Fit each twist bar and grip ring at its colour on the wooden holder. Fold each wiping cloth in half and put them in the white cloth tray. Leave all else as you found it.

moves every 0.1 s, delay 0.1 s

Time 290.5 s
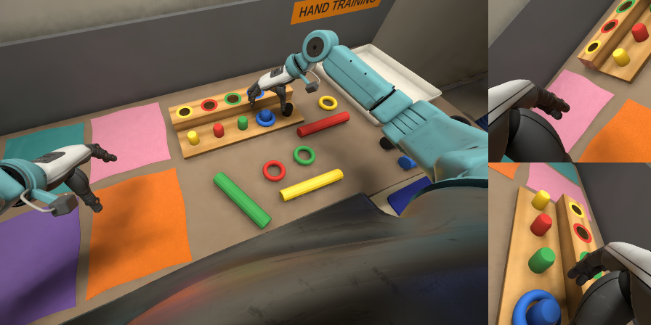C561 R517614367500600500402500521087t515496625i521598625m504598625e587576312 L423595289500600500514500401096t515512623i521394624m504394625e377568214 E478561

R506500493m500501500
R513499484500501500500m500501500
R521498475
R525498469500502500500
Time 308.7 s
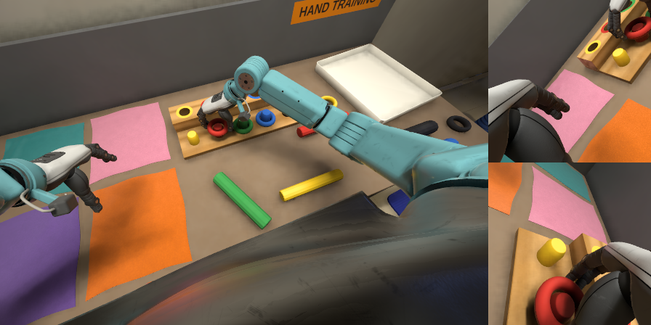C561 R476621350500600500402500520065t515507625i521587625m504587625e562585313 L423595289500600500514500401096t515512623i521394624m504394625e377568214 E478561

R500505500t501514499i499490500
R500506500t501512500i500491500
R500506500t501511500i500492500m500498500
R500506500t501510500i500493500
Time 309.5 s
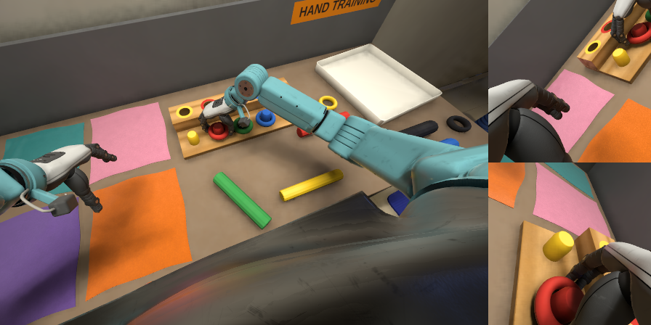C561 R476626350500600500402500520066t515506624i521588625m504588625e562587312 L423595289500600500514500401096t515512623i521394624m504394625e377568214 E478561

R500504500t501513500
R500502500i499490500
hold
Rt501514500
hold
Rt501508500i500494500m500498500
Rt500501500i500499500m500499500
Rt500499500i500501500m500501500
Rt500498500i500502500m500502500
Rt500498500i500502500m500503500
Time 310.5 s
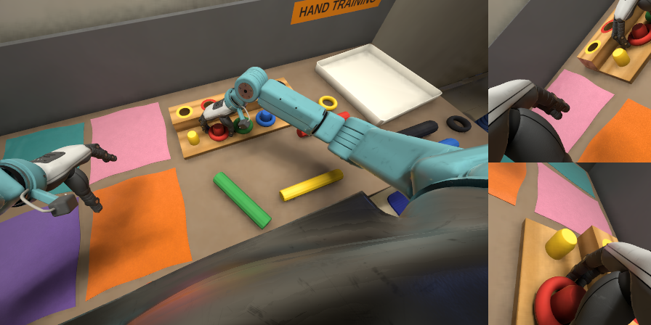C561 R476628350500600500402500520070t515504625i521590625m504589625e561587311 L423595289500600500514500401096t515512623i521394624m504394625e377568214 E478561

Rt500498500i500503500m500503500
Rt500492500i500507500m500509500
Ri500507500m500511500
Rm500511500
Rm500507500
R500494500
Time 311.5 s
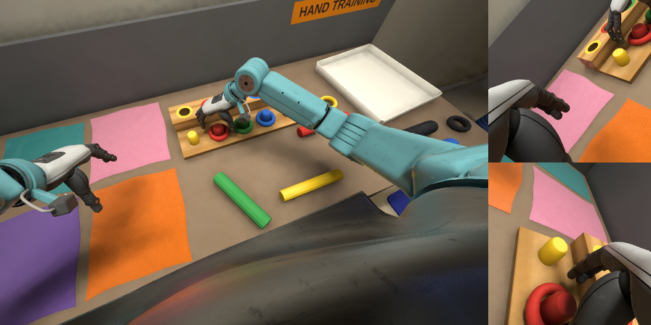C561 R476620350500600500402500520089t515496625i521597625m504602625e562585313 L423595289500600500514500401096t515512623i521394624m504394625e377568214 E478561

R500485501
R500496500
hold
hold
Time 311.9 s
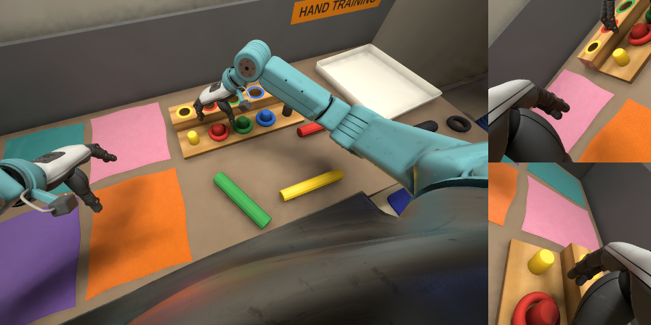C561 R476612350500600500402500520087t515496625i521597625m504598625e562583315 L423595289500600500514500401096t515512623i521394624m504394625e377568214 E478561

R509500504499504500500t500499500i500501500
R519499508499509500500
R530499511500513500500
R536500514500516500500
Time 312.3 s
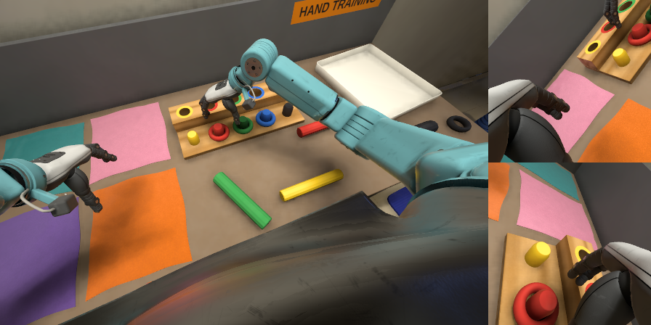C561 R482612352500600499404500529088t515495625i521598625m504598625e565583315 L423595289500600500514500401096t515512623i521394624m504394625e377568214 E478561

R539500515500517500500
R540499515500517499500
R540499515500517499500
R539499515500517500500
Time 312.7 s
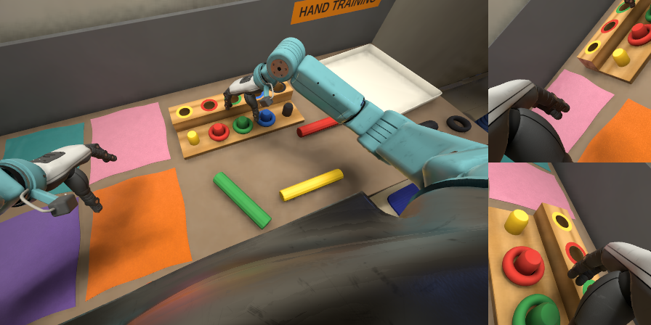C561 R498612358500600499414500552088t515495625i521598625m504598625e577583311 L423595289500600500514500401096t515512623i521394624m504394625e377568214 E478561

R539499515500517500500
R539499515500518500500
R539499515500518500500
R540499515500517499500
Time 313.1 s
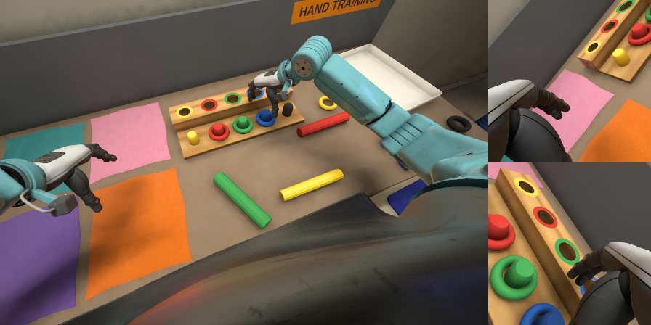C561 R513611364500600499428500570088t515495625i521598625m504598625e588581308 L423595289500600500514500401096t515512623i521394624m504394625e377568214 E478561

R540499515500517499500
R539499515500517500500
R539499515500517500500
R539500515500517499500
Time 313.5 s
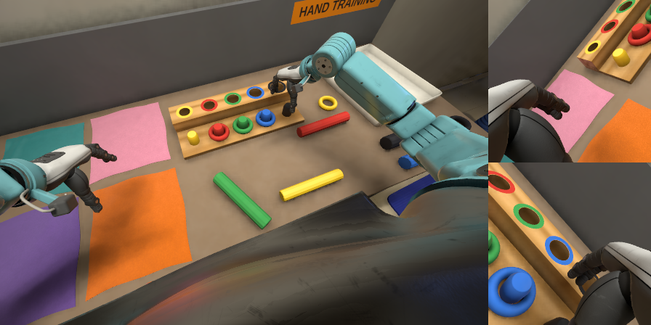C561 R532611372499600499451500587088t515495625i521598625m504598625e596579304 L423595289500600500514500401096t515512623i521394624m504394625e377568214 E478561

R539500515500517499500
R539499515500517500500
R540499515500518500500
R540499515501518499500
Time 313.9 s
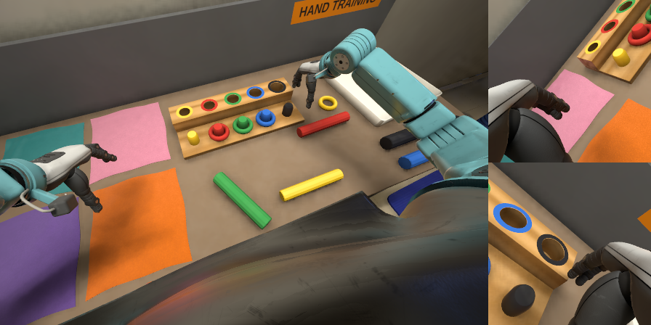C561 R549611379499600499475501597088t515495625i521598625m504598625e601576301 L423595289500600500514500401096t515512623i521394624m504394625e377568214 E478561

R540499515500517499500
R539499515500517499500
R539499515500517500500
R538502515500517500500
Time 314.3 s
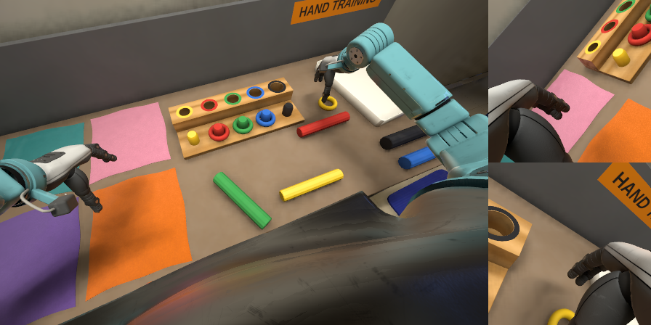C561 R565610386500600499500501600088t515495625i521598625m504598625e604574300 L423595289500600500514500401096t515512623i521394624m504394625e377568214 E478561

R533513513500515499500
R526525510501512499500
R515533505
R506534501500502500500
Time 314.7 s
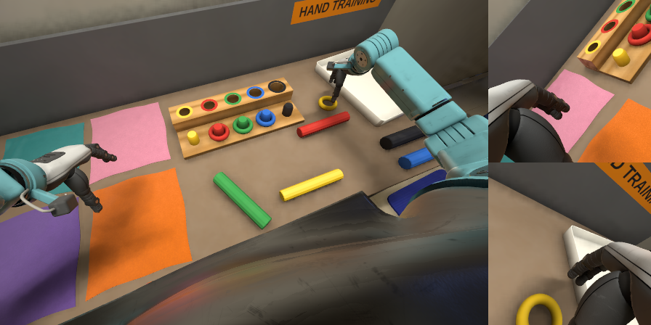C561 R578617391500600499520501598088t515495625i521598625m504598625e603575300 L423595289500600500514500401096t515512623i521394624m504394625e377568214 E478561

R501529500
R499521500
R500514500
R500511500
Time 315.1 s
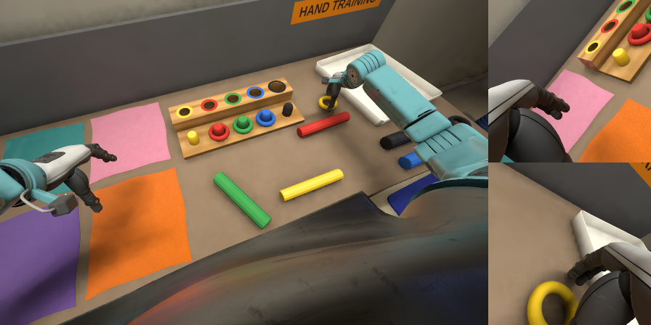C561 R579628391500600499521501598088t515495625i521598625m504598625e601579299 L423595289500600500514500401096t515512623i521394624m504394625e377568214 E478561

R500508500
R500505500
R500503500
hold
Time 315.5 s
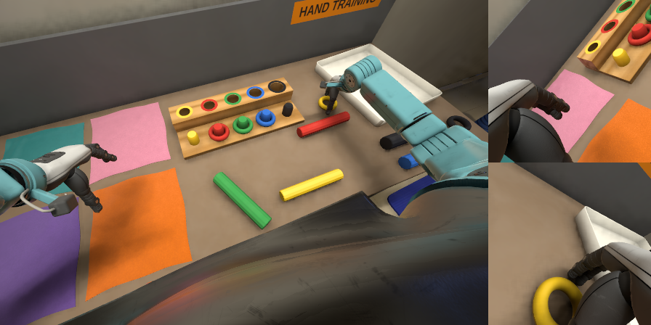C561 R579631391500600499521501598088t515495625i521598625m504598625e600580299 L423595289500600500514500401096t515512623i521394624m504394625e377568214 E478561

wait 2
Rt500505500i500495500m500495500
Rt500511500i500489500m500489500
Rt500511500i500489500m500489500
Rt500501500i500499500m500499500
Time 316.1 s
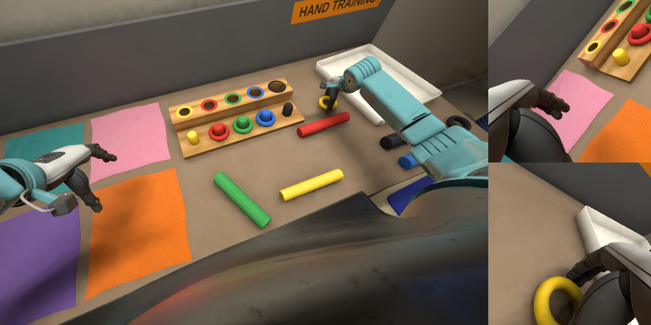C561 R579631391500600499521501598078t515500625i521593626m504594625e600580299 L423595289500600500514500401096t515512623i521394624m504394625e377568214 E478561

Rt500505500i500498500m500499500
Rt501510500i500494500m500498499
Rt501514500i500491500m500495500
Rt501513500i500491500m500495500
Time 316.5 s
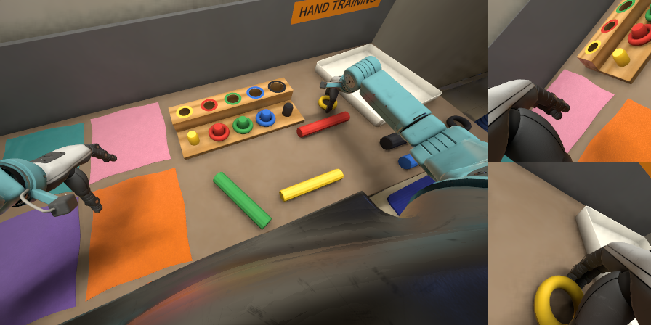C561 R579631391500600499521501598067t515506625i521588625m504588625e600580299 L423595289500600500514500401096t515512623i521394624m504394625e377568214 E478561

Ri500490500m500495500
Rm500495500
Rt500512499
R500494500
R500483499
R499470499t500510500i500493500
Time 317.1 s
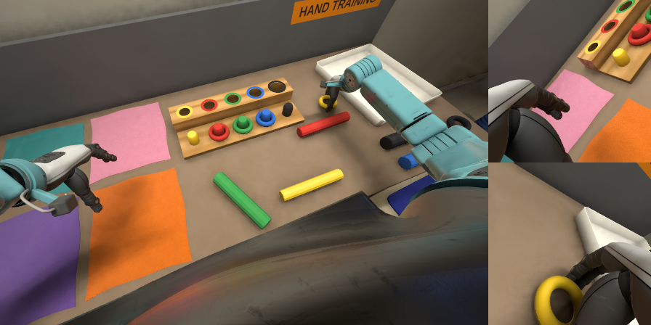C561 R579630391500600499521501598063t515508625i521587626m504586625e600580299 L423595289500600500514500401096t515512623i521394624m504394625e377568214 E478561

R497459499500499500500t500507500i500495500m500497500
R489458496500496500500t500504500i500496500m500498500
R476466491500491500500t500503500i500497500m500499500
R464479487500487500500
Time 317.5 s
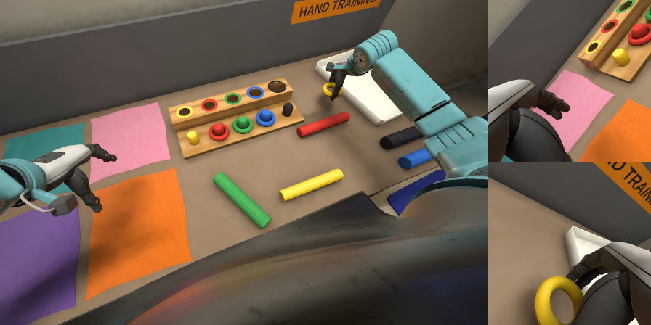C561 R575614389500600500517500599064t515507625i521587626m504586626e603575300 L423595289500600500514500401096t515512623i521394624m504394625e377568214 E478561

R458491485500484500500t500505500
R455498483500483500500t500507500i500496500
R454500482499483500500t500509500i500495500m500498499
R454500483499483500500i500494500
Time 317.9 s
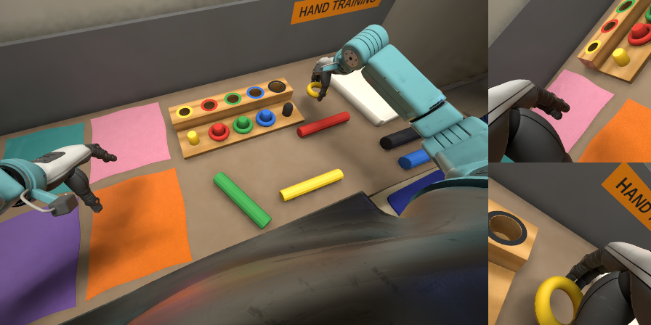C561 R558610382501600500493500600065t515507625i521587626m504587626e603575300 L423595289500600500514500401096t515512623i521394624m504394625e377568214 E478561

R454500483500483501500t500510500i500493500m500496500
R454501483500483501500
R454501483500483500500t500509500m500497500
R455500483500483500500
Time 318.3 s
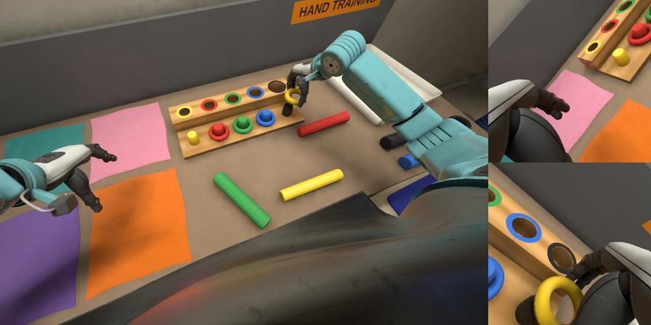C561 R538610375501600500469500595064t515507625i521586626m504586626e598579302 L423595289500600500514500401096t515512623i521394624m504394625e377568214 E478561

R455499483500483501500t501508500i500495500
R455500483499484501500t501507500
R454500483500484500500
R454500483500483500500
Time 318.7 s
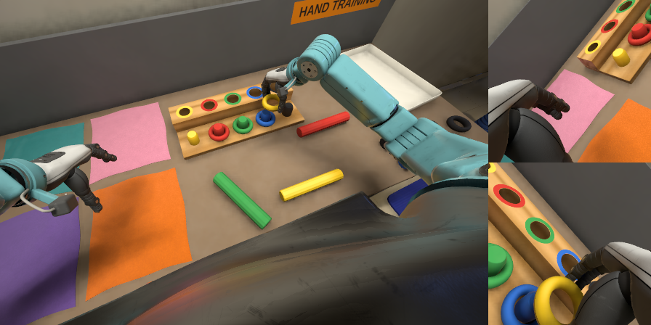C561 R519610367500600500447500585064t515507625i521586626m504586625e590582305 L423595289500600500514500401096t515512623i521394624m504394625e377568214 E478561

R455500483500483500500m500498500
R455500483500483501500t500506500i499496500
R454500483500483501500
R454500483500483500500
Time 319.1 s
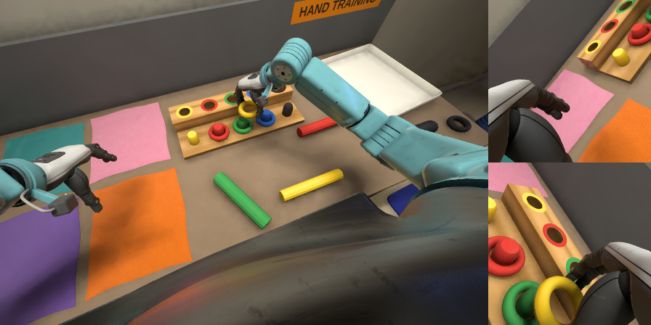C561 R502610360501600500429500571064t515507625i521586626m504586625e579584309 L423595289500600500514500401096t515512623i521394624m504394625e377568214 E478561

R454499483500483500500
R455500483500483501500t500508500i500495500
R456500483500484501500
R455500483500484500500
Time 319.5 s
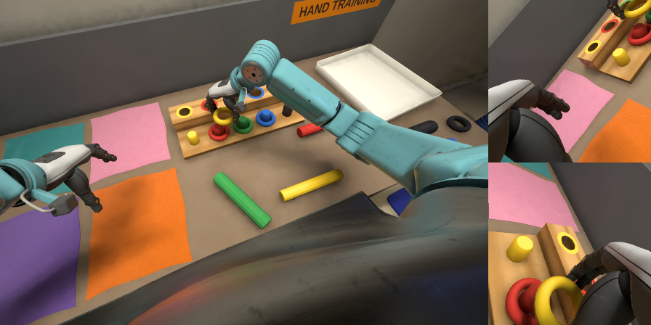C561 R480611351500600500412500548065t515507625i521586626m504586626e566585313 L423595289500600500514500401096t515512623i521394624m504394625e377568214 E478561

R454499483500483500500
R457501484500484500500
R464505486500487501500
R474510490500492501500
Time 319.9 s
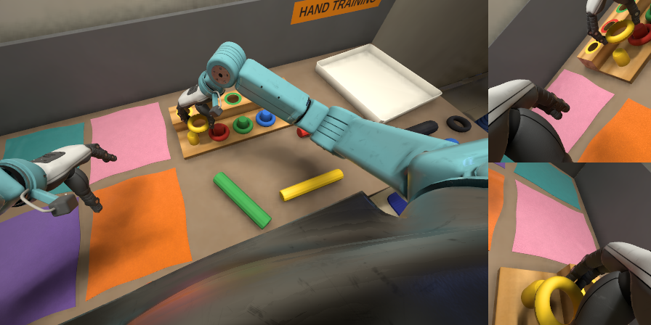C561 R462611344501600500403501526065t515507625i521586626m504586626e550583315 L423595289500600500514500401096t515512623i521394624m504394625e377568214 E478561

R485514494500496500500
R493512497500499500500
R498506499
hold
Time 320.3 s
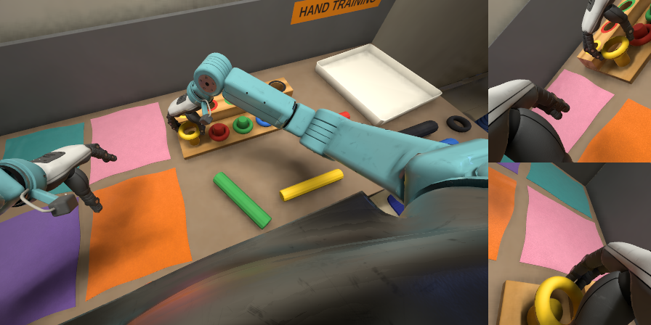C561 R456616342501600500402501520065t515507625i521586626m504586626e544584313 L423595289500600500514500401096t515512623i521394624m504394625e377568214 E478561

hold
R500500500
R501502500
R501505500500500501500
R502506500
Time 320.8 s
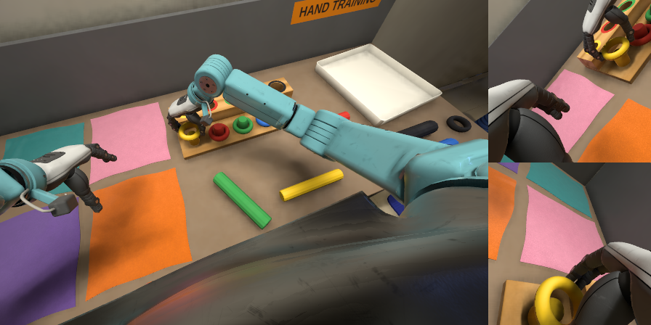C561 R456617342500600500402500521065t515507625i521586626m504586626e544584313 L423595289500600500514500401096t515512623i521394624m504394625e377568214 E478561

R501505500
R500505500
R500506500
R500506500
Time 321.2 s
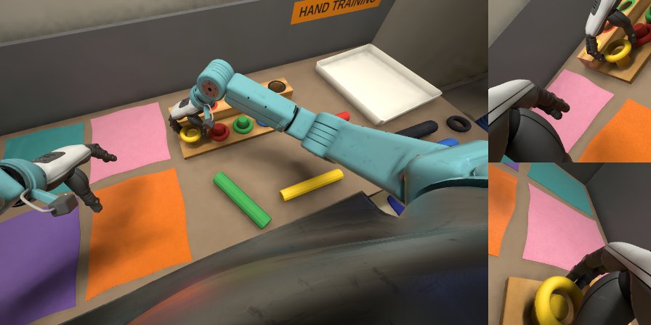C561 R456619342500600500402499521065t515507625i521586626m504586626e545585312 L423595289500600500514500401096t515512623i521394624m504394625e377568214 E478561

R500506500
R500506500
R500505500
R500505500t499509500i500494500m500497499
